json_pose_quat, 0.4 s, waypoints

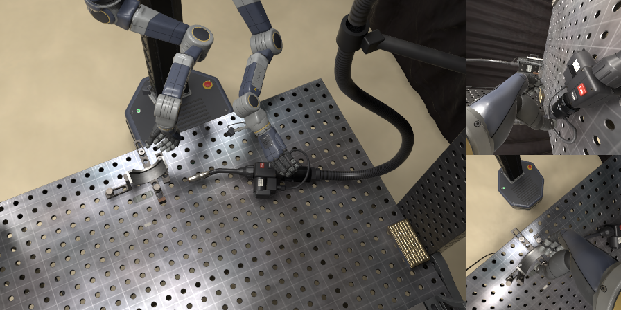R 480 -237 1010, 10 -67 -74, -22 71 -67, 28, tips 15 25 124, 21 68 125, 4 69 125, -12 69 121, -28 71 109. L 693 142 955, 37 55 -74, -92 31 -23, 76, tips 15 -1 125, 21 -93 126, 4 -93 125, -12 -93 121, -28 -94 108. Camera 1276 -364 2668, -36 19 -91, 41 91 3
{"right": {"position": [0.480, -0.237, 1.010], "rotation": [0.005, -0.123, 0.924, -0.362], "gripper": 0.028, "thumb": [0.015, 0.025, 0.124], "index": [0.021, 0.068, 0.125], "middle": [0.004, 0.069, 0.125], "ring": [-0.012, 0.069, 0.121], "little": [-0.028, 0.071, 0.109]}, "left": {"position": [0.693, 0.142, 0.955], "rotation": [0.341, -0.575, 0.736, 0.111], "gripper": 0.076, "thumb": [0.015, -0.001, 0.125], "index": [0.021, -0.093, 0.126], "middle": [0.004, -0.093, 0.125], "ring": [-0.012, -0.093, 0.121], "little": [-0.028, -0.094, 0.108]}}

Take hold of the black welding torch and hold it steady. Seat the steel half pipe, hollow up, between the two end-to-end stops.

{"right": {"position": [0.480, -0.237, 1.009], "thumb": [0.014, 0.025, 0.124]}, "left": {"position": [0.682, 0.131, 1.007], "rotation": [0.341, -0.575, 0.735, 0.112], "thumb": [0.015, -0.002, 0.125], "middle": [0.004, -0.092, 0.126], "little": [-0.027, -0.094, 0.107]}}
